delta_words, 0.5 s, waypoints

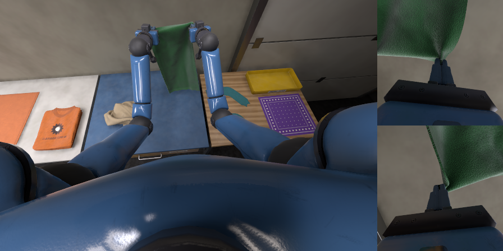R 27 402 715, -25 26 93, -97 0 -26, 3. L -182 403 694, 6 26 96, -100 0 7, 5. Base. Head -6 67. Camera 1739, 0 92 39, 100 0 0

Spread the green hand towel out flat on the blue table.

R left 5 down 10 away 47 tipaway 1 cw 1 close 3 L left 5 down 11 away 47 tipaway 1 ccw 1 tipright 1 close 2 B500500500
